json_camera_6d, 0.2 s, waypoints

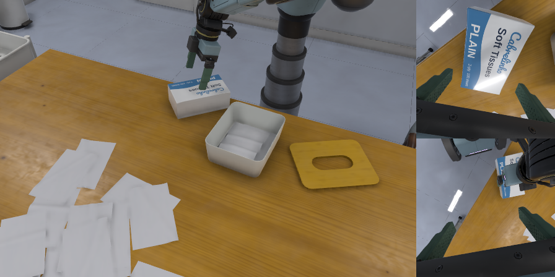R -96 -422 986, -1 72 69, 35 65 -68, 110. L -35 -188 1066, -26 76 60, 34 65 -68, 110. Camera 1489, 1 -72 -69
{"right": {"position": [-0.096, -0.422, 0.986], "rotation": [0.936, -0.240, 0.260, 0.353, 0.646, -0.676], "gripper": 0.110}, "left": {"position": [-0.035, -0.188, 1.066], "rotation": [0.905, -0.028, 0.425, 0.340, 0.650, -0.680], "gripper": 0.110}}

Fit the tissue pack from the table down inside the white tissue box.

{"right": {"position": [-0.096, -0.422, 0.986], "rotation": [0.936, -0.240, 0.260, 0.353, 0.646, -0.676], "gripper": 0.110}, "left": {"position": [-0.033, -0.173, 1.079], "rotation": [0.905, -0.029, 0.425, 0.340, 0.650, -0.680], "gripper": 0.110}}
